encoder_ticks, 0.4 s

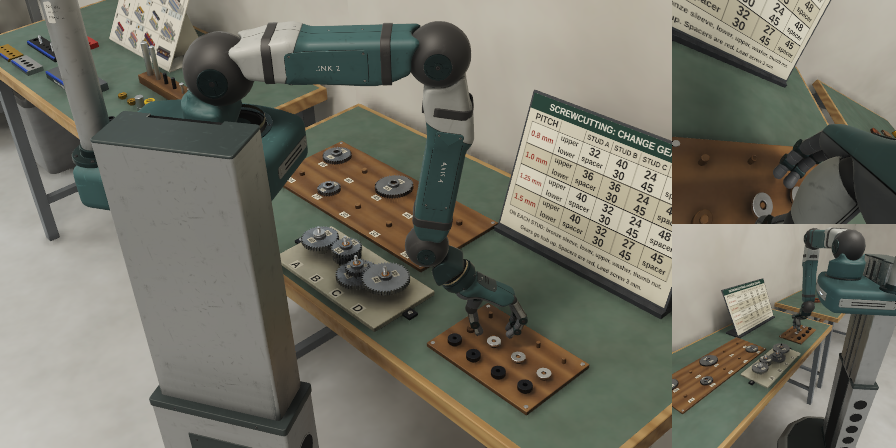R joints 75 82 109 -49 0, 186 -409 41, 1 -2 -100, 26 -97 2, 40, tips 15 19 124, 23 74 125, 6 75 125. Torso joints 980. Base. Camera -1077 -696 1173, 75 35 -56, 36 -93 -9
2900,2984,3284,1492,2050,40,15,19,124,23,74,125,6,75,125,980,0,0,2048

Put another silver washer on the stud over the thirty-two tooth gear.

2902,2998,3271,1490,2048,40,15,19,124,23,74,125,6,75,125,980,0,0,2048
